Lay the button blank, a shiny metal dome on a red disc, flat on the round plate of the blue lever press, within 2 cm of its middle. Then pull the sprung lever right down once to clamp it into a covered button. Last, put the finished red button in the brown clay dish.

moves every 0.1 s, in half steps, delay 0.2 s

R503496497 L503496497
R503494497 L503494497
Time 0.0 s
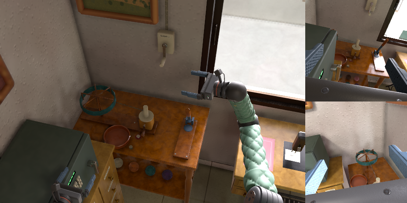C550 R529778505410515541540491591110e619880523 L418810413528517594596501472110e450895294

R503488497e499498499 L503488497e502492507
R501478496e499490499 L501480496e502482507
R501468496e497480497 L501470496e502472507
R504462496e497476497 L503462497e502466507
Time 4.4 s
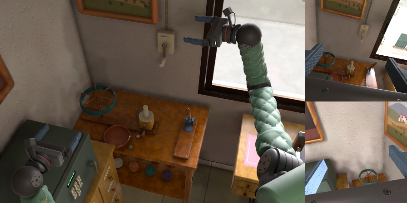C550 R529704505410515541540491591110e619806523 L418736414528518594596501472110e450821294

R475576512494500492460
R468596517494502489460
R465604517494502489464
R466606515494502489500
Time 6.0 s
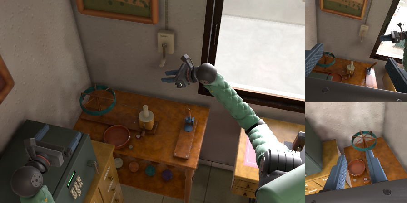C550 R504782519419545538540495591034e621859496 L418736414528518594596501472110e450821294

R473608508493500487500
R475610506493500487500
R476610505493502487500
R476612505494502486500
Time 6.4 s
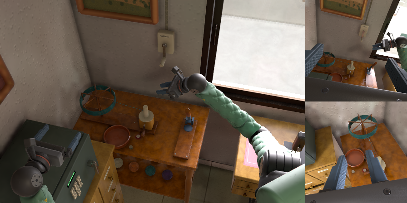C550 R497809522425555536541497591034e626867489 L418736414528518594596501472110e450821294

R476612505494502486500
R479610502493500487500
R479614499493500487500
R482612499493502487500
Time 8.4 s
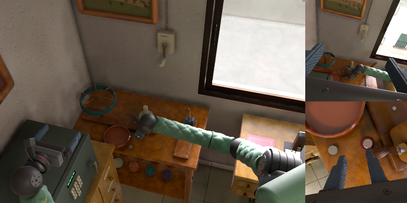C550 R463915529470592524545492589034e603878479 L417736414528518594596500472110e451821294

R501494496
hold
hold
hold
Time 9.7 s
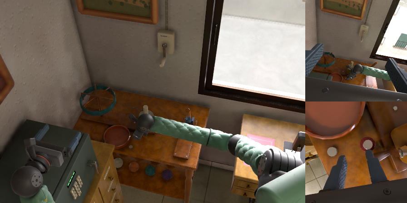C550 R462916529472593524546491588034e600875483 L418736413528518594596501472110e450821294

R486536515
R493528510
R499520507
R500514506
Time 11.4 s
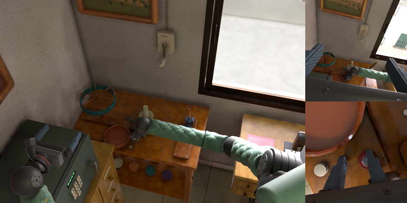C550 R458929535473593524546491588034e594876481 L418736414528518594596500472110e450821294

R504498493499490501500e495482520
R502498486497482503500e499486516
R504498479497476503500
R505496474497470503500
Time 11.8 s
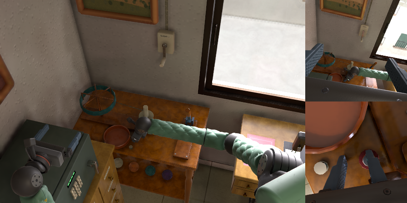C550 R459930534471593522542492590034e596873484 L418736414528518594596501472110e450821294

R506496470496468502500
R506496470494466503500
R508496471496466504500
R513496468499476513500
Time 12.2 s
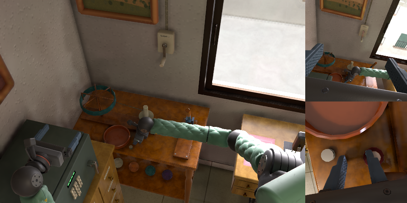C550 R459930530466593514525494597034e600871487 L418736414528518594596501472110e450821294

R517496464499488521500
R520494461499494527500e549524474
R520492464499496527500e547526470
R522494463499496527500
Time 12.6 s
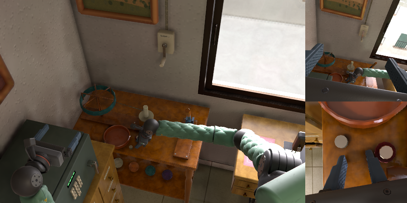C550 R462930522455589506508497600034e608870488 L418736414528518594596500472110e450821294

R520494467501498525500
R515496473501498520500
R512494481500498514500
R507484493500500511500
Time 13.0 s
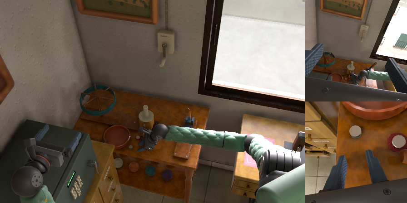C550 R466929516440579505506498600034e621874483 L418736413528518594596501472110e450821294

R507478501499500513500
R513474512498500514500
R522474521499500516500
R520480519499500513500
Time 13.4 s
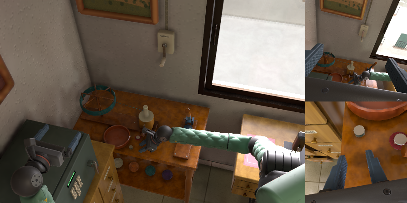C550 R467926515433574505506499600034e626875480 L418736414528518594596500472110e450821294

R515486514499500510500
R506492505
hold
hold
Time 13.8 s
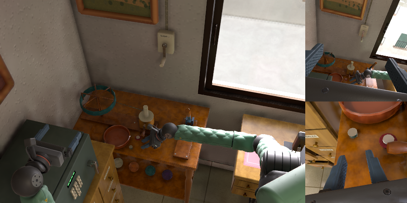C550 R470924518427569504506500600034e632873481 L418736413528518594596501472110e450821294

hold
hold
hold
Re483514489
Re479532469
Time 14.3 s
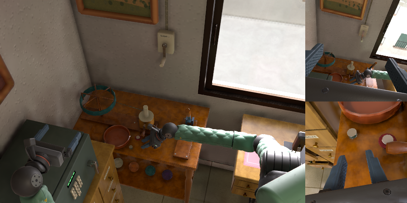C550 R470924519427568504506500600034e632873481 L418736414528518594596500472110e450821294

Re475544454
Re470548447
Re466546446
Re464546444
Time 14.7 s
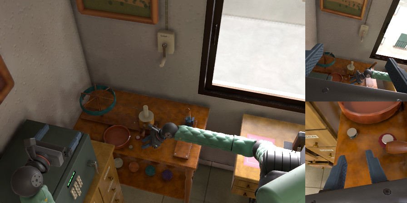C550 R470923519427568504506500600034e631878476 L418736414528518594596501472110e450821294

Re465540450
hold
hold
hold
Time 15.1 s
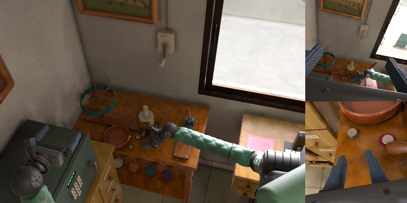C550 R470923519427568504506501600034e627887465 L418736413528518594596501472110e451821294

hold
hold
hold
R501490499501498496516e480500506
R500484503500498489500
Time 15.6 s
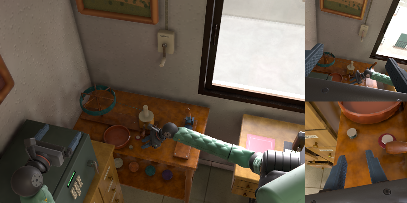C550 R470924519427568504506500600034e626888463 L418736414528518594596501472110e450821294

R497474506499498480500
R496470507499500472500
R492470512500500467500
R485476510500498465540
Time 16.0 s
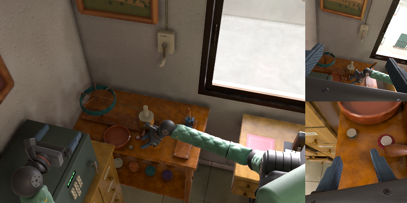C550 R470921520434575503504500600050e624886467 L418736413528518594596501472110e450821294

R479484511499498463540
R473494511499500463533
R475512512498500465500e400478527
R478526515499500466500e401482517
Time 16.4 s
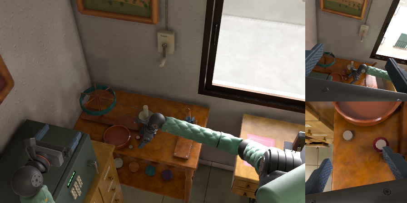C550 R466917522455589502504499600101e613879478 L418736414528518594596500472110e450821294

R483536515499500472500e413484508
R489536512499500477500e426488502
R495532509501500487500
R499526504
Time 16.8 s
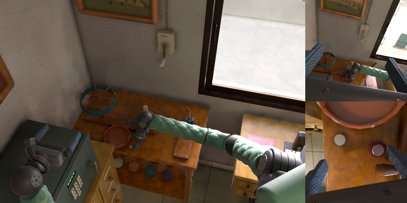C550 R462924526475597501504500600105e597875482 L417736414528518594596500472110e450821294

R503520503
R503514500500500500500
R501506499
hold
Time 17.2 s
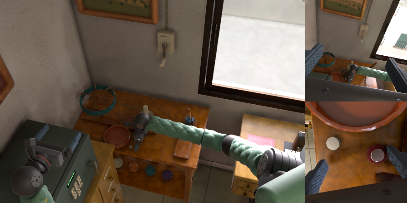C550 R461930527479598501504499600105e592874482 L418736413528518594596501472110e450821293

hold
hold
R503496491500500503460
R501496484500500503460
R501496479500500503460
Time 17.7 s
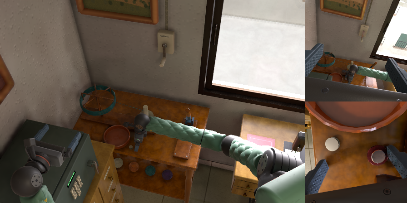C550 R461931527479598501504500600105e592874482 L418736413528518594596500472110e450821293

R501494479500502503460
R502496480500502503474
R501496482499500504500
R500496486500500511500
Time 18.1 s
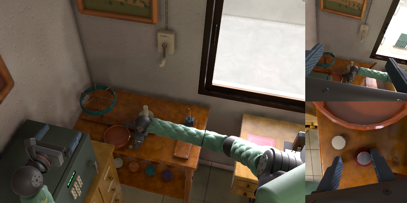C550 R461931524477597501504500600039e594876481 L418736414528518594596501472110e450821294

R500496492502500518500
R501496493502500527500e526522475
R501494496501500534500
R501496496500500538500
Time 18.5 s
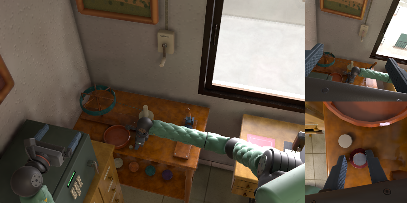C550 R461931521470595502505500600034e598877479 L418736414528518594596500472110e450821294

R501492499501500540500
R500494500503500538500
R500496500503500538500e526528461
R500494503502500532500
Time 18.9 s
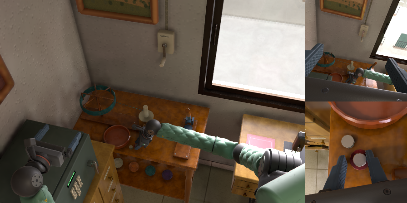C550 R460930521448585502504500600034e608882473 L418736413528518594596501472110e450821294

R501496501502500524500
R501494501502500516500
R501496499500500508500
R501496499500500506500
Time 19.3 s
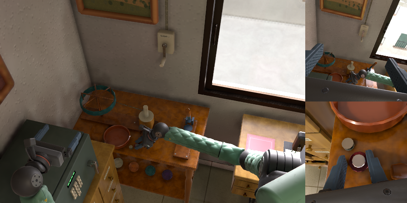C550 R460930521430571503504500600034e615887467 L418736414528518594596501472110e450821294

hold
hold
hold
hold
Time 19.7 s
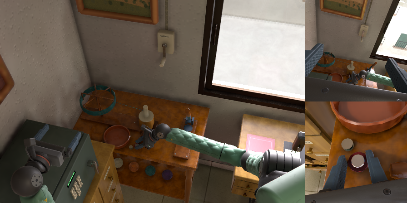C550 R460930522427568503504500600034e616887466 L418736414528518594596500472110e450821294

hold
R500496497
hold
R500496497
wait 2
R501496499
R501496501499500499483
hold
R500496500
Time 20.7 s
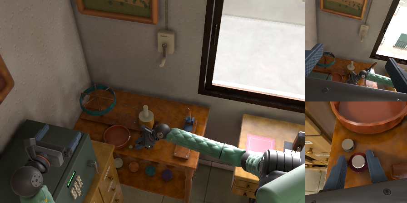C550 R460930522427568503504500600034e616887466 L418736414528518594596500472110e450821294

hold
hold
R501496499501500501497
hold
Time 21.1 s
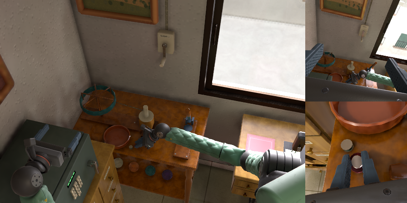C550 R460930522427568503504501600019e615887466 L418736414528518594596501472110e450821294

hold
R505476494500504500500
R511454491500508500500
R528436488500512500500e514508485
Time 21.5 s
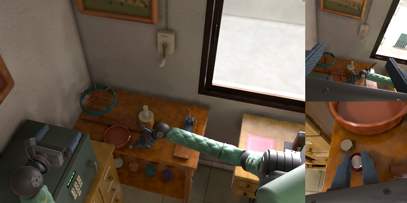C550 R460930522427568503504500600018e615887466 L418736414528518594596500472110e450821294

R543436486501516501500
R570450484501518501500
R593464483501520501500
R608480481500520500500
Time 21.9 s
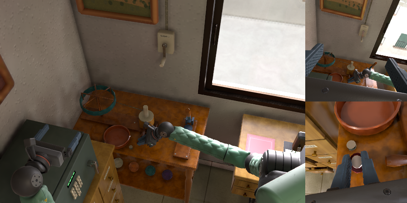C550 R466918520427568510514500599018e621888463 L418736414528518594596501472110e450821294

R608488481500518503500
R611492481500518503500e577512435
R608492481501518501500
R607492483500518500500
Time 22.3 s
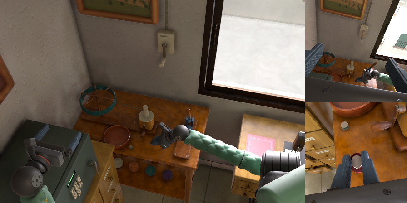C550 R488915516429567520527500596018e639890453 L418736413528518594596501472110e450821294

R607490483500518500500
R610490483501520501500
R611492490501520501500
R611496508500522503500
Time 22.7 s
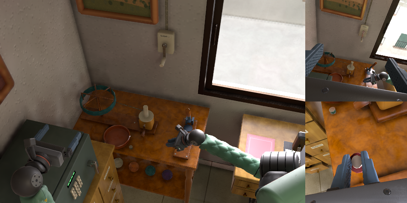C550 R510913513432567529539500592018e656891438 L418736414528518594596501472110e450821294

R606498531500524500500
R588504558499526499500
R570508580500528497500
R551512592498526496500
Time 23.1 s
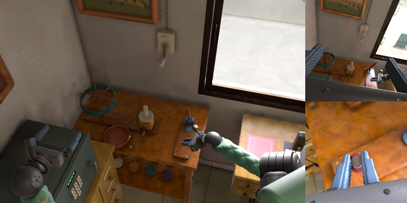C550 R532913516437566540554500584018e669890423 L418736413528518594596501472110e450821294

R537512589498522496500
R525508573499518499500
R517504549500512500500
R508498521
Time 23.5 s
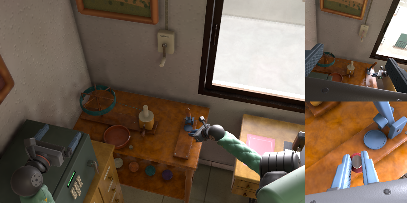C550 R542916535446568549567500574018e666892423 L418736414528518594596500472110e450821294

R503496506501502499500
hold
hold
hold
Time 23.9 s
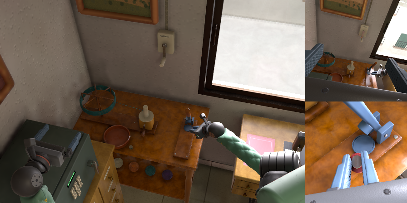C550 R543916539448568551570500572018e664893424 L418736413528518594596501472110e450821294

hold
hold
R503496500
hold
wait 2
